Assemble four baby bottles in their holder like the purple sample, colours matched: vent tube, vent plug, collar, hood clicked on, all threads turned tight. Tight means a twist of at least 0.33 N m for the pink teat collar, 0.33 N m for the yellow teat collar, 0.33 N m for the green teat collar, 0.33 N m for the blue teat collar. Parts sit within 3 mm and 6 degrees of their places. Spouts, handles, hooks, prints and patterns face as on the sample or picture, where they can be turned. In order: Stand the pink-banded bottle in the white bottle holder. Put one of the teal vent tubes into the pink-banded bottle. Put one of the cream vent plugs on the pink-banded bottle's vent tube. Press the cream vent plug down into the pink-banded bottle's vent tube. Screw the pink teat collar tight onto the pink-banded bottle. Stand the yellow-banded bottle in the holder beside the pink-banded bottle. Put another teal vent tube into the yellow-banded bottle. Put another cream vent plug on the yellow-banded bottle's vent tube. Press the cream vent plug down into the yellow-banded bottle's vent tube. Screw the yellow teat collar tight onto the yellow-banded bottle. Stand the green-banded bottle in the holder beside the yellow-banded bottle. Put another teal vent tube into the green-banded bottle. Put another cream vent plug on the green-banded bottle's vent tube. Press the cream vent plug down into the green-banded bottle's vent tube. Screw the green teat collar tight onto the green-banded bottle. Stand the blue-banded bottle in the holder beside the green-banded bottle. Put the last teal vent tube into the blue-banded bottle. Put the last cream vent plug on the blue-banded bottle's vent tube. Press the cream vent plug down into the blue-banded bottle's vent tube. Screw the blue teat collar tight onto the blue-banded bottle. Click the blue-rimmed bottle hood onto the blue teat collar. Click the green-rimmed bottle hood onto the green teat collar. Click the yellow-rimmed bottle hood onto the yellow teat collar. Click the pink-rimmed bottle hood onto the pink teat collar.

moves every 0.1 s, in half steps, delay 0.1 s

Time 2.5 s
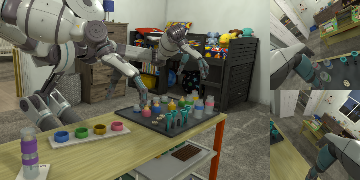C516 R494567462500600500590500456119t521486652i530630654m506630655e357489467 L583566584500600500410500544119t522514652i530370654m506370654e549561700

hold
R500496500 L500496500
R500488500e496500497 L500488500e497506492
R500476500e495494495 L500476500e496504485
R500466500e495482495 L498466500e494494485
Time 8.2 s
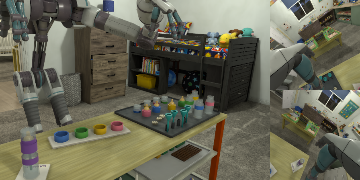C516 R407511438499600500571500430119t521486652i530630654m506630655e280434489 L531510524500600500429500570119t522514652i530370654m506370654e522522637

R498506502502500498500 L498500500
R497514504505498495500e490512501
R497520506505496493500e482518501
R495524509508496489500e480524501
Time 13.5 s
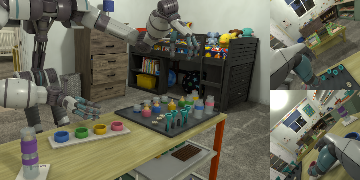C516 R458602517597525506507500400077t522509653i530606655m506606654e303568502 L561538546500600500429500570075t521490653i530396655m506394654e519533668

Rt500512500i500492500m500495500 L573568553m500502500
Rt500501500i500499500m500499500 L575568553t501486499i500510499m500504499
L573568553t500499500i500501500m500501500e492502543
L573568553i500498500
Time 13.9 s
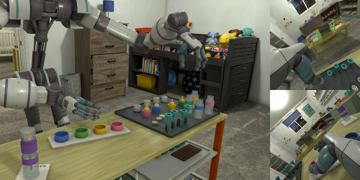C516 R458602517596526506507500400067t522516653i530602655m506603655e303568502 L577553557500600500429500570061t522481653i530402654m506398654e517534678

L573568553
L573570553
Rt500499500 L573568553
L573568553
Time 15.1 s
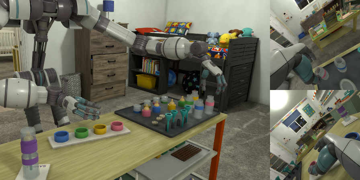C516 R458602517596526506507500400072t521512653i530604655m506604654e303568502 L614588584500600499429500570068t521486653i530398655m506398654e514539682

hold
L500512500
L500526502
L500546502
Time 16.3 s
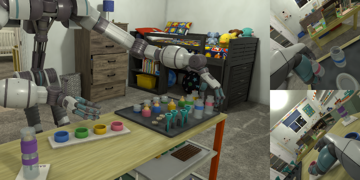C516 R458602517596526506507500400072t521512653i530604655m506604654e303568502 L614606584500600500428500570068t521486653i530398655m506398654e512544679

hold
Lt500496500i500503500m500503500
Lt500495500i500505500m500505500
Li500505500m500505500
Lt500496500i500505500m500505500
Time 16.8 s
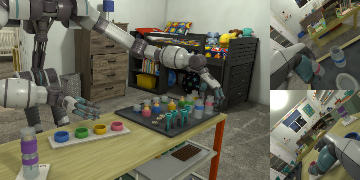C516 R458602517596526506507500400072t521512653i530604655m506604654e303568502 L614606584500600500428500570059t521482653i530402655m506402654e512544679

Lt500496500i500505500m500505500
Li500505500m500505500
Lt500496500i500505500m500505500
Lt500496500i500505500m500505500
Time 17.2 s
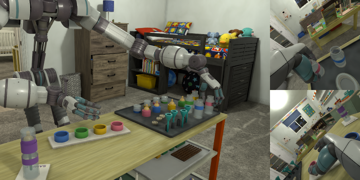C516 R458602517596526506507500400072t521512653i530604655m506604654e303568502 L614606584500600500428500570050t521478653i530408655m506408654e512544679

Lt500496500i500505500m500505500
Lt500496500i500506500m500505500
Lt500501500i500506500m499500500
Lt500496499i500503499m500501499
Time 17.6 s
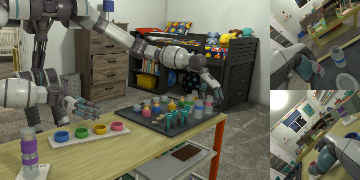C516 R458602517596526506507500400072t521512653i530604655m506604654e303568502 L614606584500600500428500570044t521476653i530413655m506412655e512544679

Lt501486497i500507498m500504498
Lt502476495i500511497m500507498
L500492500t502475495i500514497m500507498
L500478500i500515496m500509498
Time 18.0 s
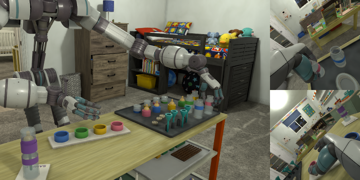C516 R458602517596526506507500400072t521512653i530604655m506604654e303568502 L614606584500600500428500570040t522473653i530413655m505412654e512544679

L494454499
L486430498500502500500
L472412496502504500500
L457406492500508500500t501479496i499513497m501508498
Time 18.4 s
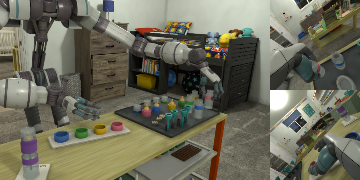C516 R458602517596526506507500400072t521512653i530604655m506604654e303568502 L611593584500600500429500571040t522473653i530414654m505412654e513540683

L441412485500510502500t501477495i499515497m501509498
L430422480500510502500
L419436470500510502500i499515496e502480531
L408456462500510502500
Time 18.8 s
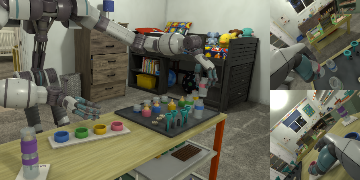C516 R458602517596526506507500400072t521512653i530604655m506604654e303568502 L599577581501600500434501575040t522474653i530414655m506412655e513537689

L401476455500510502500
L400492451500510502500
L400504449500510502500
L402512449500512502500
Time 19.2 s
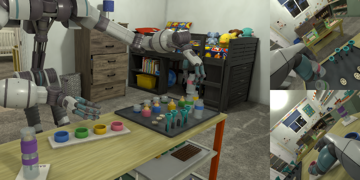C516 R458602517596526506507500400072t521512653i530604655m506604654e303568502 L576573570501600500440501580040t522474653i530414655m506412655e512537693

L402518449502512502500
L403520447500510502500
L405520446500510502500
L405524448500510502500e494524475
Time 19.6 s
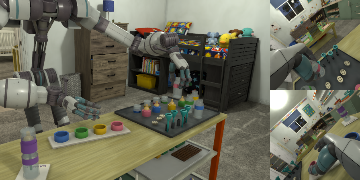C516 R458602517596526506507500400072t521512653i530604655m506604654e303568502 L556577559501600500446500584040t522474653i530414655m506412655e510543689

L405524448500510502500
L406522450500510500500t501479495i500513497
L405522448500512502500t501477495i500514497m501509497
L403520447500512502500
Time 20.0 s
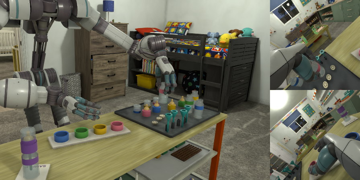C516 R458602517596526506507500400072t521512653i530604655m506604654e303568502 L538581549501600500452500588040t522474653i530414655m506412655e508547685

L403518447500510502500t501480496i499512497m500508497
L404520450500510500500t501484497i499510498m500507498
L404520450500510500500t501481496i499511497
L404520450500510500500t501479495i499513496m501508497
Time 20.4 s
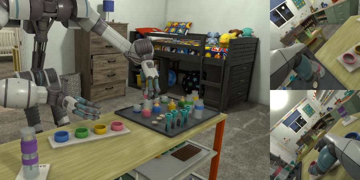C516 R458602517596526506507500400072t521512653i530604655m506604654e303568502 L518585538500600500459500591040t522474653i530414655m506412655e505555676

L405520448500510500500t501484497i499510498m501507498e483530447
L405522448500510500500
L406522450500510502500t501482497i500510498
L410524454500508502500t501483497m500506498
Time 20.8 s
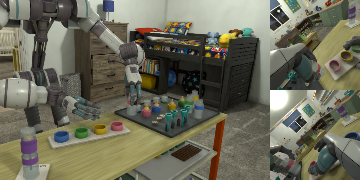C516 R458602517596526506507500400072t521512653i530604655m506604654e303568502 L495590525500600500467500594041t522474653i530414655m506412654e500564661

L427520461
L446516472500502500500
L470510483t501482496m500507498
L487506494t501483497
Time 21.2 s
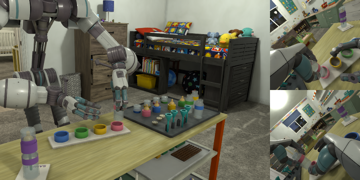C516 R458602517596526506507500400072t521512653i530604655m506604654e303568502 L483594519500600500469500595041t522474653i530414655m506412654e496568655

hold
hold
hold
L502514498
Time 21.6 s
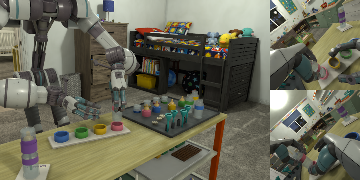C516 R458602517596526506507500400072t521512653i530604655m506604654e303568502 L482594519500600500469500595041t522474653i530414655m505412654e495569654

L502530498
L502538500
L502536500
L500534500
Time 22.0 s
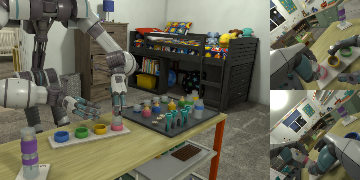C516 R458602517596526506507500400072t521512653i530604655m506604654e303568502 L483601519500600500469500595041t522474653i530414655m505412654e493571655

L500530500
L500518500
hold
Lt500482496m501507498
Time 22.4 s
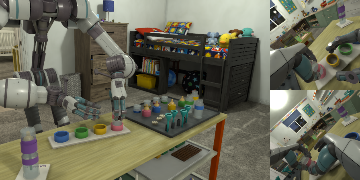C516 R458602517596526506507500400072t521512653i530604655m506604654e303568502 L483605519500600500469500595041t522474653i530414655m505412654e492572656

Lt500480496i499512497
Lt500484497i499510498m501506499
Lt500495499i500503499m500502499
Lt500501500i500499500m499500500
L502502500500498500500m499499500
Lt500501500i500499500m500499500
Li500499500m500499500
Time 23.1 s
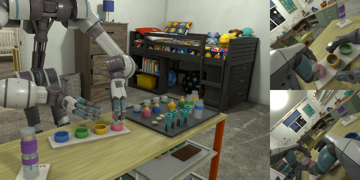C516 R458602517596526506507500400072t521512653i530604655m506604654e303568502 L483605518500600500468500595044t522476653i530413655m505411654e492573656

L500498500500498500500t500503500i500497500m500497500
L500484500t500506500i500491500m500493500e508490497
L500464500t500509500i500488500m500491500
L502438500t499505500i500491500
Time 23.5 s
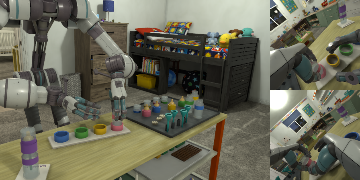C516 R458602517596526506507500400072t521512653i530604655m506604654e303568502 L483604519500600500467500594050t522479653i530409655m505408654e492572656

L502422500i500496500
L520416499
L541422498t500499500m501499500
L569442496
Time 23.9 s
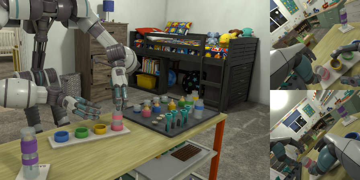C516 R458602517596526506507500400072t521512653i530604655m506604654e303568502 L484589519500600499467501594063t521484653i530400655m505401654e497567653

L590464495
L602488497
L604506497
L604516497
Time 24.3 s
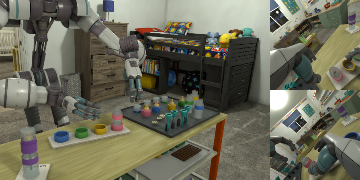C516 R458602517596526506507500400072t521512653i530604655m506604654e303568502 L502580518500600500467500594062t521483653i530400655m506401654e503560652

L602522497
L601528499e516480504
L599530498
L593528497
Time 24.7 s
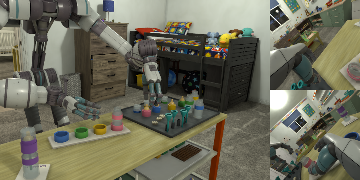C516 R458602517596526506507500400072t521512653i530604655m506604654e303568502 L526585517499600500467499595062t521483653i530400655m506401654e507555653

L583528496
L565520497
L542514500
L520508501
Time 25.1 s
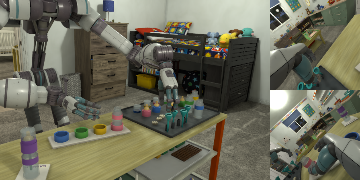C516 R458602517596526506507500400072t521512653i530604655m506604654e303568502 L542590517499600500467500595062t521483653i530400655m506401654e508554651

L506502501500500498500
hold
hold
L498512500t500498500i499502500m500502500
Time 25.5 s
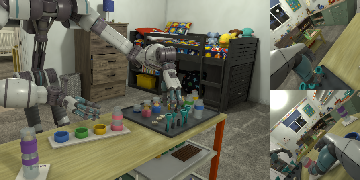C516 R458602517596526506507500400072t521512653i530604655m506604654e303568502 L544591517500600500467500595062t521483653i530400655m506401654e508554651

L496522499t500495500i499505500m500505500
L496534499i500505500
L498536498t500494500m500502500
L500534500t499500500m500501500
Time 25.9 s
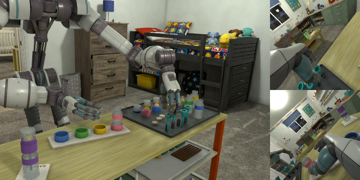C516 R458602517596526506507500400072t521512653i530604655m506604654e303568502 L543596517500600500467500595054t522479653i530405655m506405654e506556651

L500524500t500498500i500503500m500501500
L500512500t500501500i500501500
hold
Li500499500
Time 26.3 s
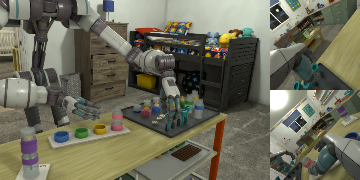C516 R458602517596526506507500400072t521512653i530604655m506604654e303568502 L543600517500600500467500595051t521478653i530407655m506406654e505557651

hold
Lt500498500i500503500m500502500
Lt500495500i500506500m500505500
Lt500495500
Lt500495500i500506500m500505500
Lt500496500i500506500m500505500
